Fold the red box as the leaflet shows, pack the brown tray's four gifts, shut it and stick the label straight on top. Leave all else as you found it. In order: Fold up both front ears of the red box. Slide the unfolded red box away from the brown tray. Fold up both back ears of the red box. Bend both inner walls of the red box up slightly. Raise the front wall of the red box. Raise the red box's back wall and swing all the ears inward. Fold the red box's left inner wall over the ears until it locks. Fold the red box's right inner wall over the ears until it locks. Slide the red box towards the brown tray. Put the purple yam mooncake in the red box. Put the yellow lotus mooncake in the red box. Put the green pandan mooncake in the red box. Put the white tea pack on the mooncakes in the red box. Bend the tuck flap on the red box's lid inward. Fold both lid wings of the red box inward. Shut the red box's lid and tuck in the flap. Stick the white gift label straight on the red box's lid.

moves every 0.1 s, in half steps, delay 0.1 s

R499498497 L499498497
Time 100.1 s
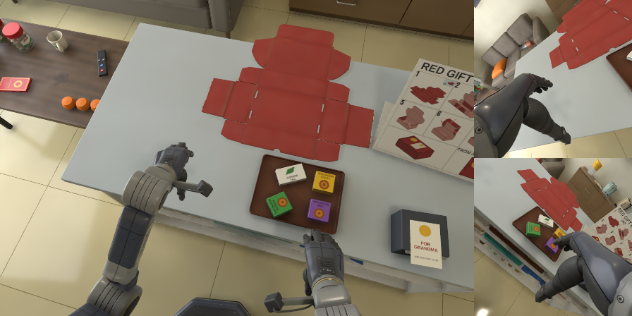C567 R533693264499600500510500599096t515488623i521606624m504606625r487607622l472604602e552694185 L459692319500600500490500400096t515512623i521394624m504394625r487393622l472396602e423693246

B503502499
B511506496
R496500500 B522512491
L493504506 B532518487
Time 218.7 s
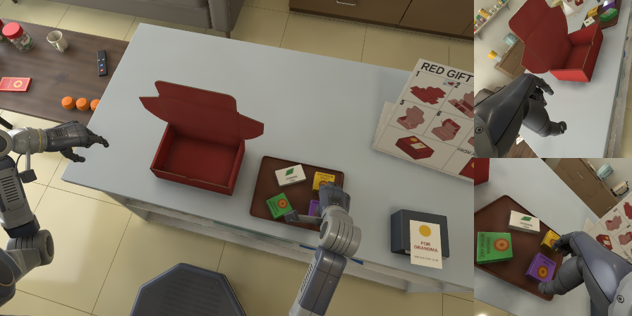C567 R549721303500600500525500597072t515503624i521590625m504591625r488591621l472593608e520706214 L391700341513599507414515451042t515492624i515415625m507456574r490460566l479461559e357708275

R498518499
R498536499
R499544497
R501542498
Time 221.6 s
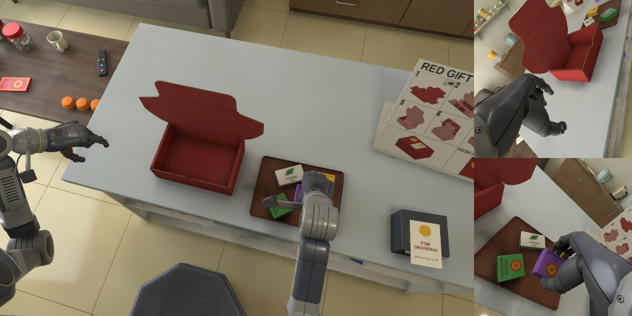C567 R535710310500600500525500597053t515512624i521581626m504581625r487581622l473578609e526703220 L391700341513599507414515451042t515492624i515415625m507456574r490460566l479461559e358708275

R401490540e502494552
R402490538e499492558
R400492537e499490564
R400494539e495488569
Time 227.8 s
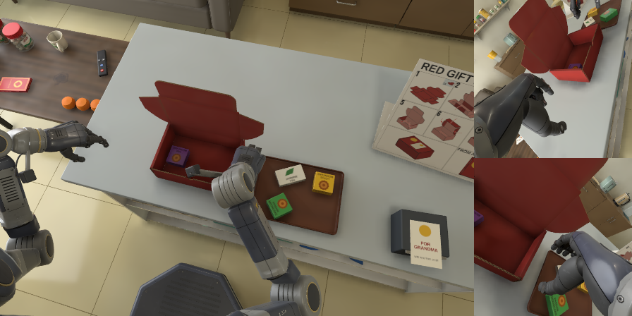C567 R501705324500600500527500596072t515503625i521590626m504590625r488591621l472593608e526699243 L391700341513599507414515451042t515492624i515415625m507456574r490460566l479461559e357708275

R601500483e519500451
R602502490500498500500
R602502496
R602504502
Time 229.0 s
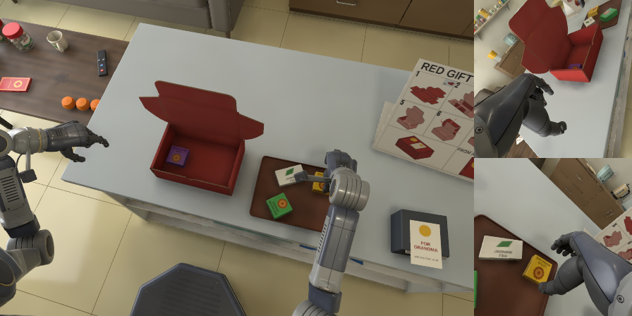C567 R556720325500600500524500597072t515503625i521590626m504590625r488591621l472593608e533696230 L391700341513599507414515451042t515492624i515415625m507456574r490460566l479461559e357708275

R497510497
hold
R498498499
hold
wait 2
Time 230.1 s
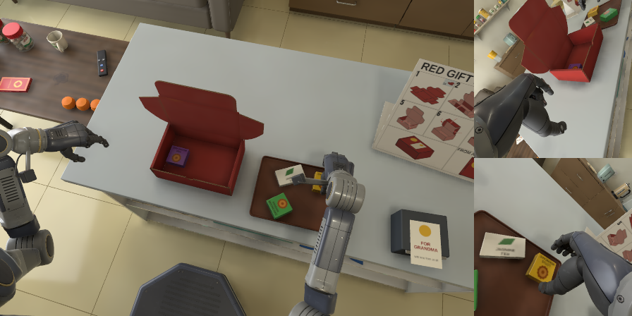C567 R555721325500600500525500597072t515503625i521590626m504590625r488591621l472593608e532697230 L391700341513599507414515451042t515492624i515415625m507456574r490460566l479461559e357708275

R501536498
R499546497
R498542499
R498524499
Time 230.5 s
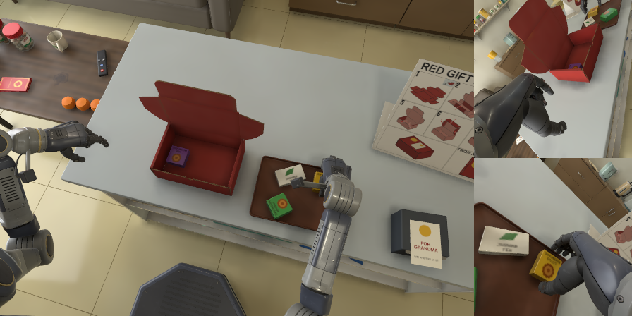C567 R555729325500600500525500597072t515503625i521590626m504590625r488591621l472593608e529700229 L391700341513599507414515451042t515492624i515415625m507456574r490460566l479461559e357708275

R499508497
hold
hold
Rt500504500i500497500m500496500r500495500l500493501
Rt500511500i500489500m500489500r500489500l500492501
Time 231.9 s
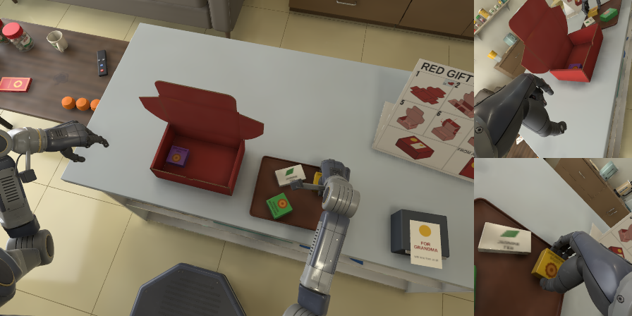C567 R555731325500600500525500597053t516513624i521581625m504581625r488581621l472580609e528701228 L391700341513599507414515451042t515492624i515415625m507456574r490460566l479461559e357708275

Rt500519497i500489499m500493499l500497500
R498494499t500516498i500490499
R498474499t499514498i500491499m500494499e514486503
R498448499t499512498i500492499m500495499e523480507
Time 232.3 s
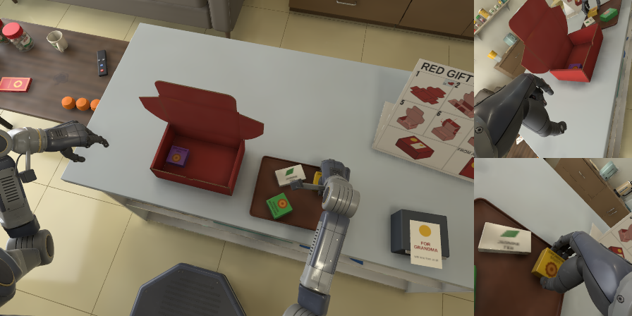C567 R555731325500600500525500597052t516513625i521581625m504581625r488581622l472578609e528701228 L391700341513599507414515451042t515492624i515415625m507456574r490460566l479461559e357708275

R491428496t499511499i500493500r500498500e524478509
R474420496i500494500m500496500e521480512
R449426493t499511499i500495500e512486513
R424440490500502500500e502496511
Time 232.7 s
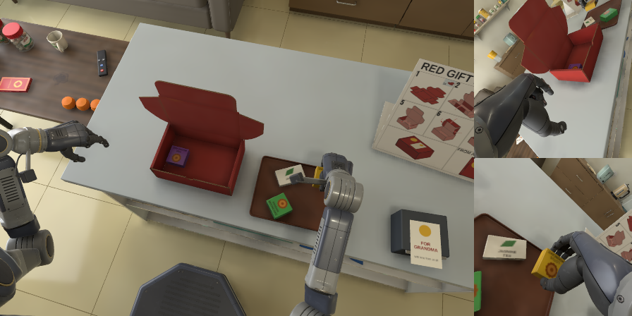C567 R551715325500600500525500597053t515512624i521581626m504581625r488581622l472577609e533696230 L391700341513599507414515451042t515492624i515415625m507456574r490460566l479461559e357708275

R408456489t500510499
R398472487m500497499
R395482488499502502500
R397486491r500499500
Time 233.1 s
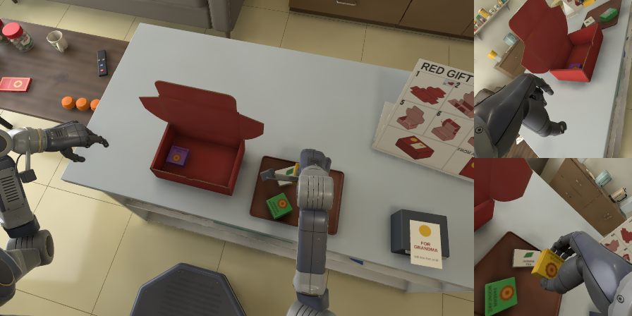C567 R534707323500600500525499597053t515512624i521581626m504581626r488581622l472577609e531698232 L391700341513599507414515451042t515492624i515415625m507456574r490460566l479461559e357708275

R395490494e487504527
R397494501e490498537
R397498512e488496549
R398500521e484492560
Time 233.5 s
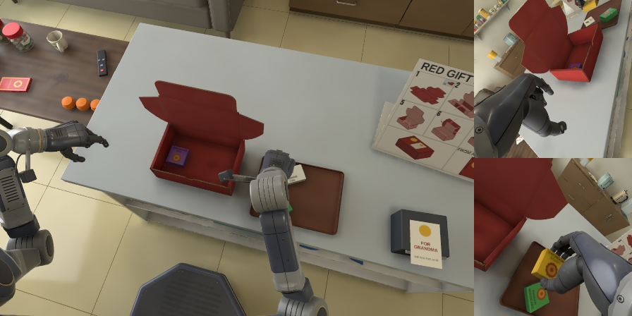C567 R511705322500600500527500596053t515512624i521581626m504581625r487581622l472577609e528699238 L391700341513599507414515451042t515492624i515415625m507456574r490460566l479461559e357708275

R401498531e480486569
R404498538e476480574
R405500543e471478577
R406500545e464476576
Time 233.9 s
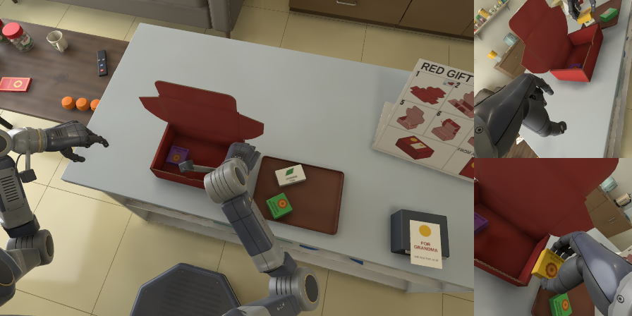C567 R489705329500600500527500596053t515512624i521581626m504581625r487581622l472577609e523696252 L391700341513599507414515451042t515492624i515415625m507456574r490460566l479461559e357708275

R409500547e457474574
R411504548e454474566
R417522543e451484550
R429544535e456496530
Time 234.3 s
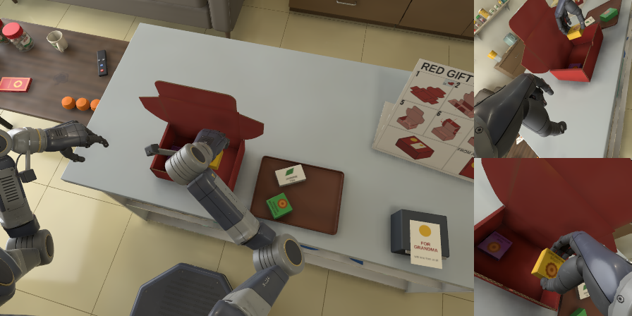C567 R467707341500600499526501596053t515512624i521581626m504581625r487581622l472577609e512690270 L391700341513599507414515451042t515492624i515415625m507456574r490460566l479461559e357708275

R453564523
R476576512
R490578503
R501568498
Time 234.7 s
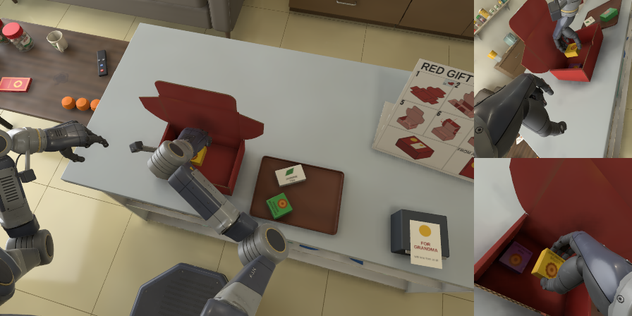C567 R458719346500600499527501596053t515512624i521581626m504581625r487581622l472577609e507692271 L391700341513599507414515451042t515492624i515415625m507456574r490460566l479461559e357708275

R503550497
R503532497
R501514496
hold
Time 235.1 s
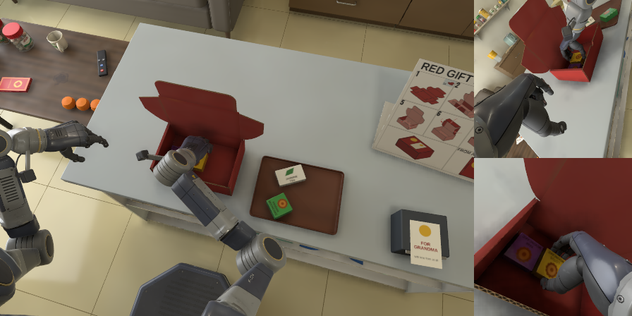C567 R458731346500600500526500596053t515512624i521581626m504581625r487581622l472577609e506697266 L391700341513599507414515451042t515492624i515415625m507456574r490460566l479461559e357708275

R501498498
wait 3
R503498497
Re505494504
hold
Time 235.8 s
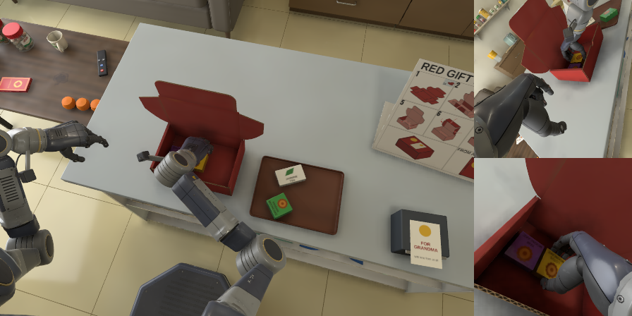C567 R458731346500600500526500596053t515512624i521581626m504581625r487581622l472577609e506697266 L391700341513599507414515451042t515492624i515415625m507456574r490460566l479461559e357708275

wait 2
Rt500505500i500497500m500498500
Rt499500500i500499500m500499500r500499500
Rt500499500i500502500m500502500r500502500l500502500
Rt500498500i500503500m500503500r500503500l500503500
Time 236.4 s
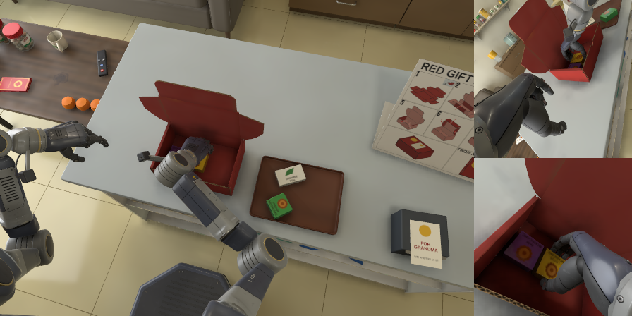C567 R458731346500600500526500596055t515510624i521581626m504581625r487581622l472577609e506696266 L391700341513599507414515451042t515492624i515415625m507456574r490460566l479461559e357708275

Rt500497500i500504500m500504500r500505500l500505500
Rt500493500i500507500m500508500r500508500l500510500
Ri500506500r500507500l500512499
Rm500504500
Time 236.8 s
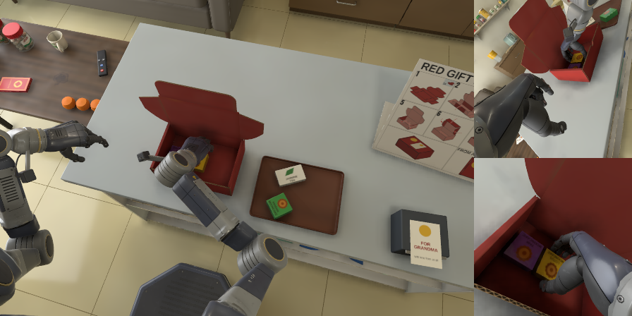C567 R458731346500600500526500596069t515504624i521589626m504589625r487589622l472589609e506696266 L391700341513599507414515451042t515492624i515415625m507456574r490460566l479461559e357708275

hold
hold
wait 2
R501486498
R501462498
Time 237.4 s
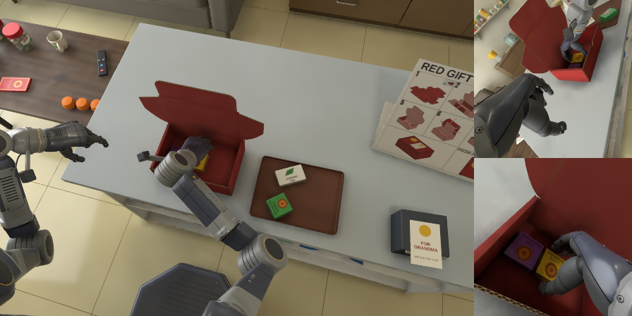C567 R458730346500600500527500596072t515503624i521590626m504590625r487591622l472592608e507696267 L391700341513599507414515451042t515492624i515415625m507456574r490460566l479461559e357708275

R506436496
R512418490
R528416483e522476515
R547426473e534482500
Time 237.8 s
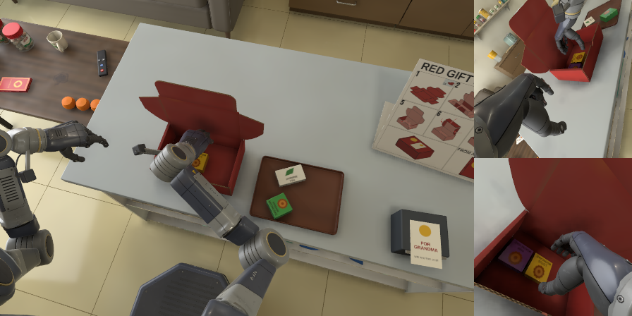C567 R461715344500600500526500596072t515503624i521590626m504590625r487591622l472592608e509692270 L391700341513599507414515451042t515492624i515415625m507456574r490460566l479461559e357708275

R568450462500496500500e545500472
R582478452500486500500e552518443
R589496446498478499500e554526420
R592502445498474499500e549526412
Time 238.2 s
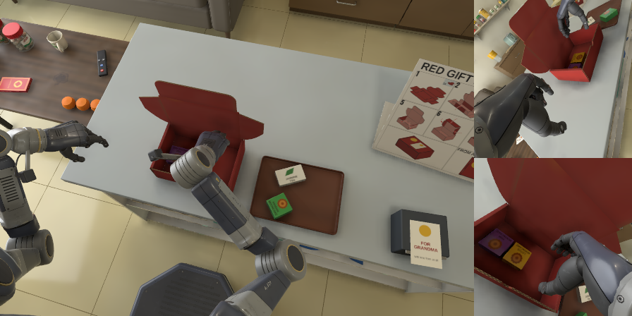C567 R477708335500600500517500598072t515503624i521590626m504590625r487591622l472592608e520695259 L391700341513599507414515451042t515492624i515415625m507456574r490460566l479461559e357708275

R590502444500470500500e540524406
R589504446500468500500e531520407
R589504446498468499500
R589504446498468499500
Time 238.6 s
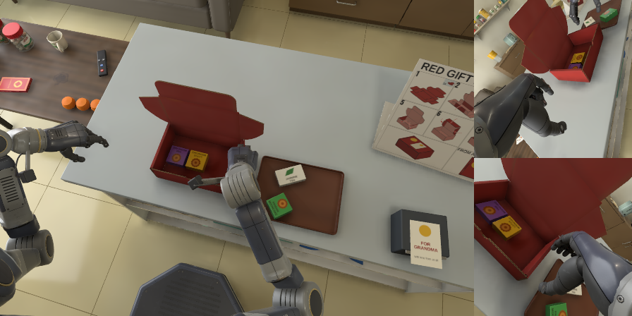C567 R494709325500600500497500600072t515503624i521590626m504590625r487591622l472592608e526699243 L391700341513599507414515451042t515492624i515415625m507456574r490460566l479461559e357708275

R589504446500466500500
R592506445500464500500
R584516448498466499500
R575530456499470497500e507496453
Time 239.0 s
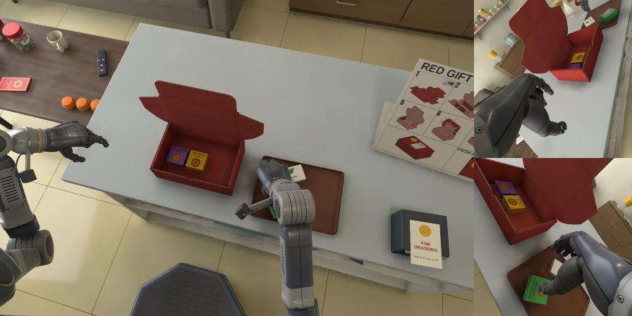C567 R516711312500600500469500595072t515503624i521590626m504590625r487591622l472592608e528701223 L391700341513599507414515451042t515492624i515415625m507456574r490460566l479461559e357708275

R551542468499478497500
R523550485
R504542495
R499520497500500500500
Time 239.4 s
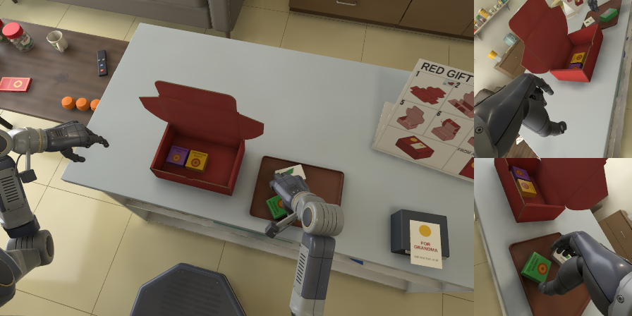C567 R523720308500600500460500592072t515503624i521590626m504590625r487591622l472592608e527702218 L391700341513599507414515451042t515492624i515415625m507456574r490460566l479461559e357708275

hold
hold
R498518499
R496538499
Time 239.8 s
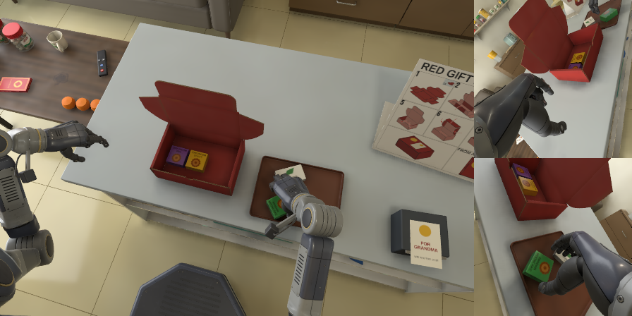C567 R523723308500600500460500592072t515503624i521590626m504590625r487591622l472592608e524704217 L391700341513599507414515451042t515492624i515415625m507456574r490460566l479461559e357708275

R497546497
R499540497
R501524498
hold
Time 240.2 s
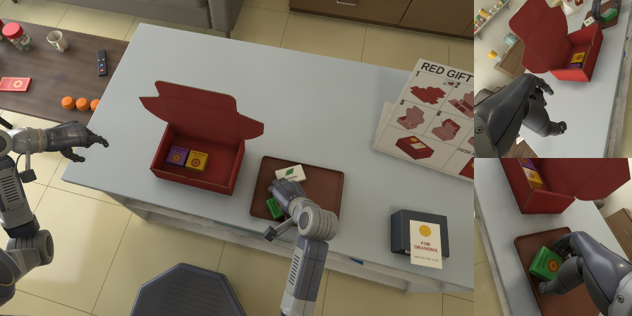C567 R522731308500600500460500592072t515503624i521590626m504590625r487591622l472592608e520706216 L391700341513599507414515451042t515492624i515415625m507456574r490460566l479461559e357708275

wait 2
Rt500508500i500493500m500492500r500492500l501492501
Rt500511500i500490500m500489500r500489500l501490501
Rt500503500i500501500m500499500r500495500l500496500
Rt501508500i500498500m500499500r500497500l500498500
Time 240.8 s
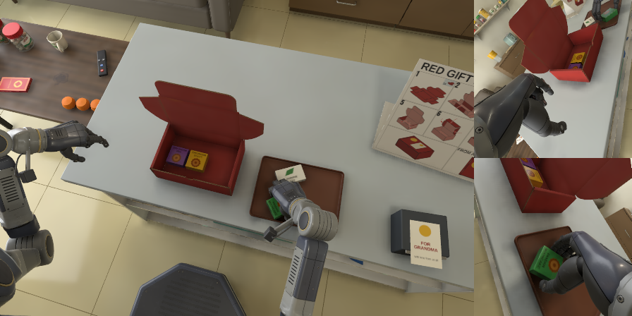C567 R522731308500600500460500592056t515511624i521583626m504582626r487582622l473583609e519707216 L391700341513599507414515451042t515492624i515415625m507456574r490460566l479461559e357708275

R499500497t501517498i500492499m500496499r500498500
Rt502522497i500487499m500493499r500496500l500497500
Rt501519497
Rt501519497i499488499m500492499l500496500
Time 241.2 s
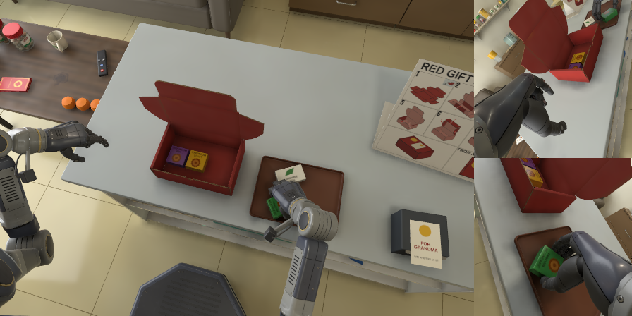C567 R522731308500600500460500592053t516514624i521583626m504583625r487582622l473582609e519707216 L391700341513599507414515451042t515492624i515415625m507456574r490460566l479461559e357708275

R498486499t500518497i499489499m500493499
R498462499t500516498i500490499
R498436499t499515498i500491499m501495499
R495420502500504500500t499514498i500492499e549470519
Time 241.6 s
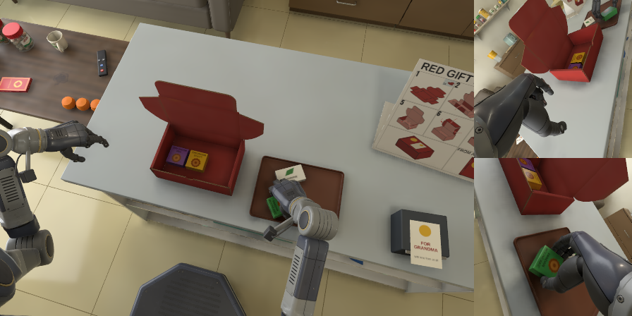C567 R522728308500600500460500592052t516514624i521582626m504582625r487581622l473578609e521706216 L391700341513599507414515451042t515492624i515415625m507456574r490460566l479461559e357708275

R484422513500512500500t499512498i500493499
R468436527500524500500t499511499i500494500m500496500r501498499
R447456538500530500500i500495500
R427472545500534500500t500511499m500497500
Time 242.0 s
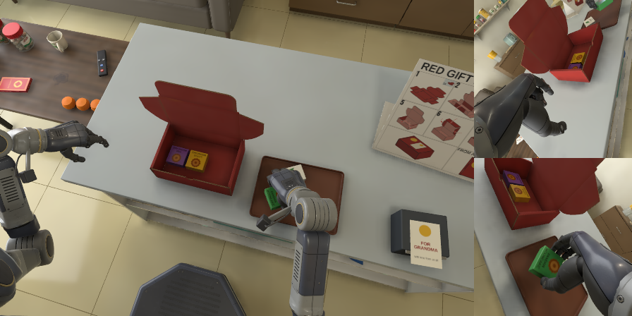C567 R518711313500600500472500596053t515513624i521582625m504582625r488581622l473578609e529700225 L391700341513599507414515451042t515492624i515415625m507456574r490460566l479461559e357708275

R416484547500534500500r500499500
R411488548502534501500
R411490549502534501500e488486581
R409492549502534501500e484480588
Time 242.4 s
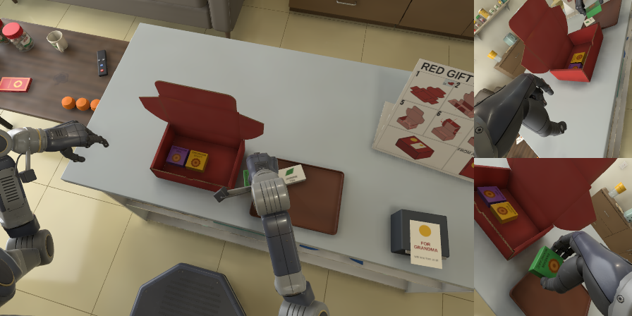C567 R502708322500600499494501600053t515513624i521582625m504582626r488582621l473578609e528699236 L391700341513599507414515451042t515492624i515415625m507456574r490460566l479461559e357708275

R411494549502532501500e473476594
R412494552502530501500e461474596
R425506551502526501500e457480580
R448530547502518501500e463492548
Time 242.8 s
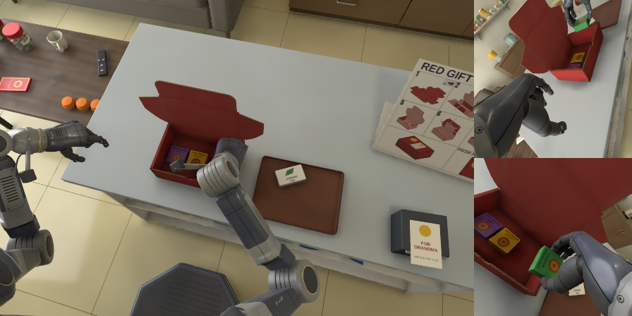C567 R483707334500600500518500598053t515513624i521582625m504582626r488582621l473578609e523694256 L391700341513599507414515451042t515492624i515415625m507456574r490460566l479461559e357708275

R473554532500510500500e475508514
R492572514e485522484
R501578503e491528467
R503572497501500503500e493526467
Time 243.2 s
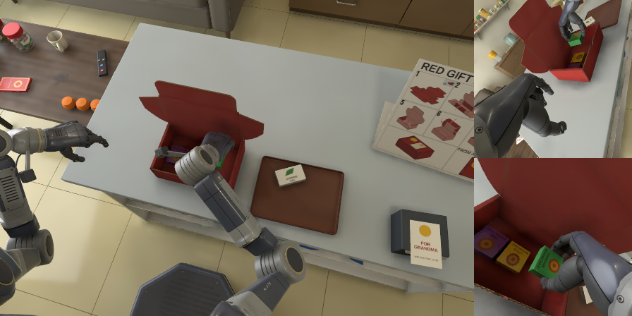C567 R475720341501600499527501596053t515513624i521582625m504582626r488582621l473578609e516697259 L391700341513599507414515451042t515492624i515415625m507456574r490460566l479461559e357708274

R501556496
R501538498
R501520498
R501508498
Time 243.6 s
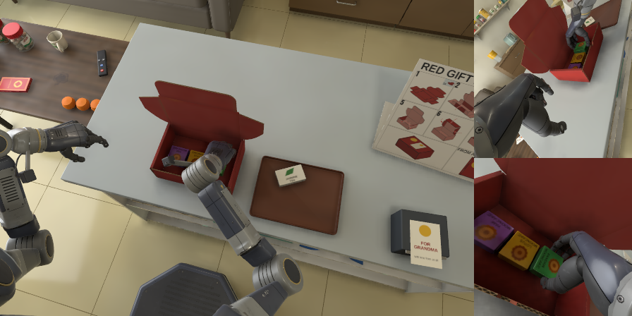C567 R475730341500600499527501596053t515513624i521582625m504582626r488582621l473578609e515700256 L391700341513599507414515451042t515492624i515415625m507456574r490460566l479461559e357708275

hold
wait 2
Rt500505500i500498500m500498500r500499500
Rt500501500i500499500m500499500r500499500
Rt500499500i500502500m500502500r500502500l500502500
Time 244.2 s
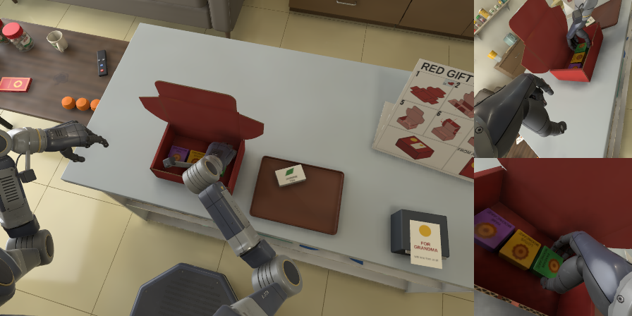C567 R475731341500600500527500596054t515513624i521582626m504582626r488582621l473578609e515700255 L391700341513599507414515451042t515492624i515415625m507456574r490460566l479461559e357708275

Rt500498500i500503500m500503500r500503500l500503500
Rt500497500i500504500m500504500r500505500l500505500
Rt500496500i500503500m500503500
Ri500501500l501504500
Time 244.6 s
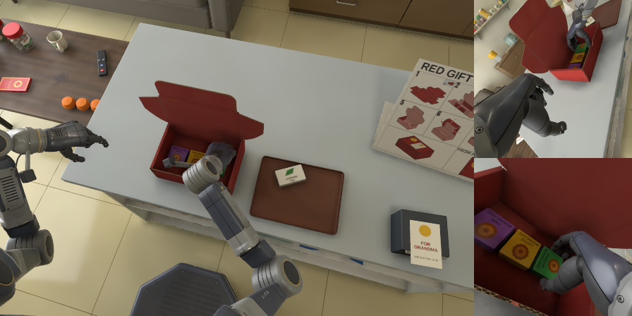C567 R475731341500600500527500596059t515510625i521585626m504585626r488585622l473582609e515700255 L391700341513599507414515451042t515492624i515415625m507456574r490460566l479461559e357708275

Rl500503500
Rl500502500
Rl500502500
R501484498
R501458498l500502500
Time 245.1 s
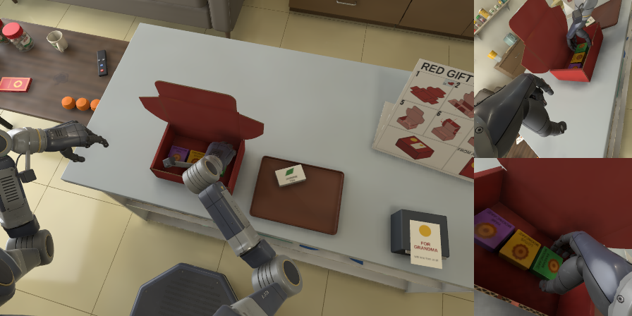C567 R475731341500600499527501596064t515507625i521586626m504586626r488587621l473587609e515700255 L391700341513599507414515451042t515492624i515415625m507456574r490460566l479461559e357708275

R500430496
R498408493e511466538
R509406482e518466531
R530424466500498500500
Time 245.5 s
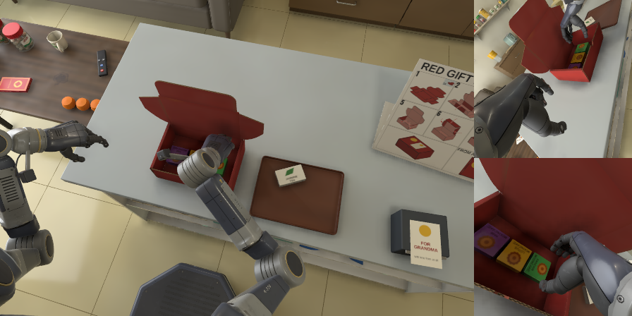C567 R476713340500600500527500596064t515507625i521586626m504586626r488587621l473589609e517694261 L391700341513599507414515451042t515492624i515415625m507456574r490460566l479461559e357708275

R556450453
R579474449500496500500
R595490448500494500500e539516427
R600496450498492499500
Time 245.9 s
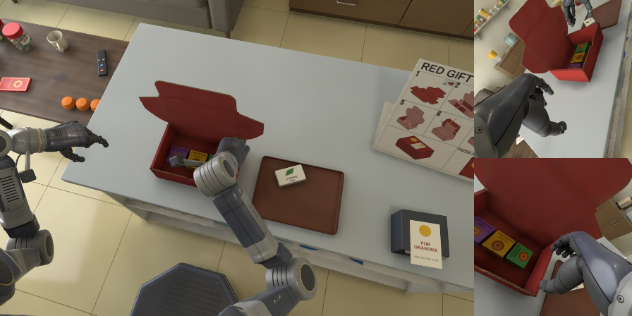C567 R491706330500600500524500597064t515507625i521586626m504586626r488587621l473589609e525696250 L391700341513599507414515451042t515492624i515415625m507456574r490460566l479461559e357708275

R602498457498490499500
R603498466500486500500
R594500482500480500500
R582506503500472500500e527484469
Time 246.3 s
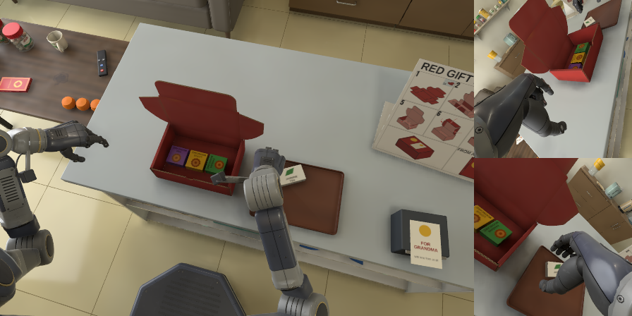C567 R513705323499600500513500599064t515507625i521586626m504586626r488587621l473589609e529698236 L391700341513599507414515451042t515492624i515415625m507456574r490460566l479461559e357708275

R568512519499464497500
R554516527501462498500
R543530527500464500500
R536548524500468500500
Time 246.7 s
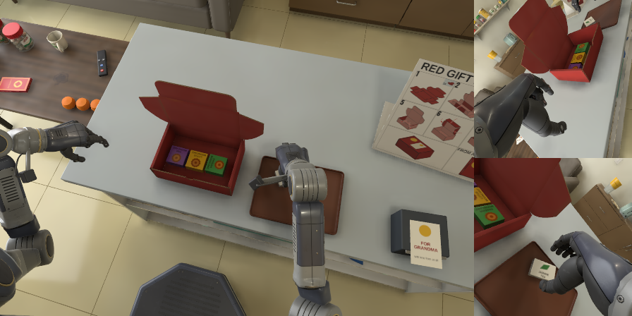C567 R525709327500600500489500599064t515507625i521586626m504586626r488587621l473589609e534695234 L391700341513599507414515451042t515492624i515415625m507456574r490460566l479461559e357708275

R523558517501478498500
R511560506
R501546498
hold
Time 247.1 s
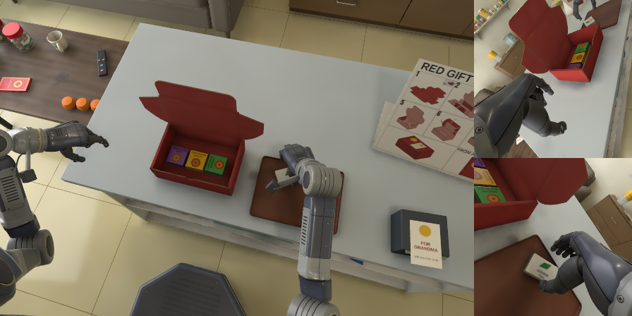C567 R529722331500600499476501597064t515507625i521586626m504586626r488587621l473589609e532696234 L391700341513599507414515451042t515492624i515415625m507456574r490460566l479461559e357708275

R499502497
hold
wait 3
R496498499
hold
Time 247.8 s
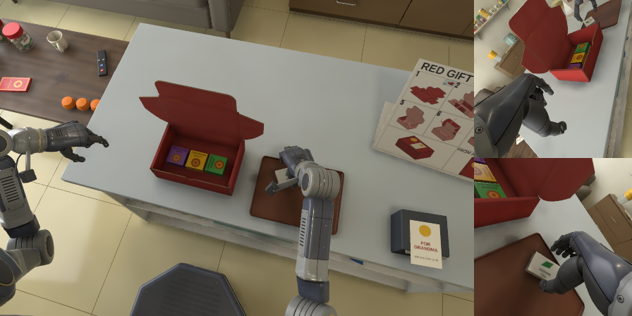C567 R529722330500600500476500597064t515507625i521586626m504586626r488587621l473589609e532697234 L391700341513599507414515451042t515492624i515415625m507456574r490460566l479461559e357708275

hold
hold
R498518499
R498538499
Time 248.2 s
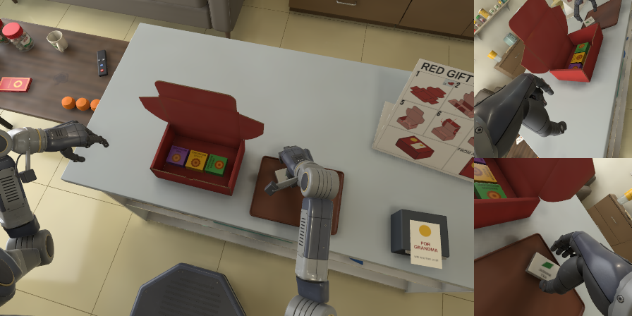C567 R529724331500600500476500597064t515507625i521586626m504586626r488587621l473589609e531697233 L391700341513599507414515451042t515492624i515415625m507456574r490460566l479461559e357708275

R499546497e488512491
R501542498e491508490
R501524498
R499508497
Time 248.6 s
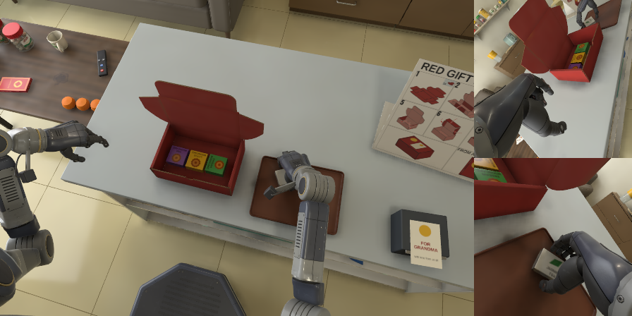C567 R529732331500600500476500597064t515507625i521586626m504586626r488587621l473589609e529699232 L391700341513599507414515451042t515492624i515415625m507456574r490460566l479461559e357708275

R499500497
hold
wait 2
Rt500508500i500492500m500491500r500492500l500494500
Rt500502500i500499500m500499500r500494500
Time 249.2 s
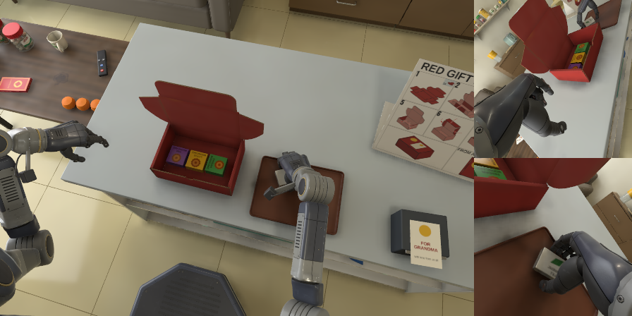C567 R528733331500600500476500597064t515507625i521586626m504586626r488587621l473589609e529700232 L391700341513599507414515451042t515492624i515415625m507456574r490460566l479461559e358708274

Rt500509499i500496499m500498499r500495500l500495499
Rt500504500i500495500m500494500r500495500l500497499
Rt500504500i500495500m500495500l500496500
Rt500503500i500495500m500495500
